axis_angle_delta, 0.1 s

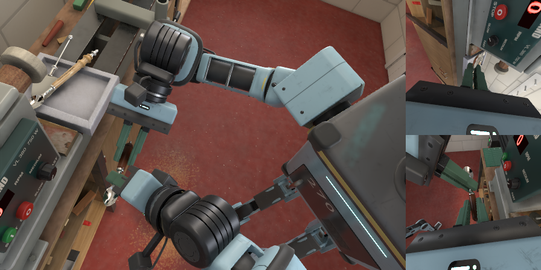R 486 -307 308, 56 45 -69, 73 -66 17, 15. L 518 -272 306, 30 -74 -60, 38 -49 79, 5. Camera 556 -113 798, -40 -30 -87, -84 50 22

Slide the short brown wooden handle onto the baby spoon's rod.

right position: 0.1 0.1 0.0; rotation: 0.07 -0.20 0.98 0.2; gripper: 0.0
left position: 0.1 0.1 0.0; rotation: -0.80 0.48 -0.37 0.2; gripper: 0.0
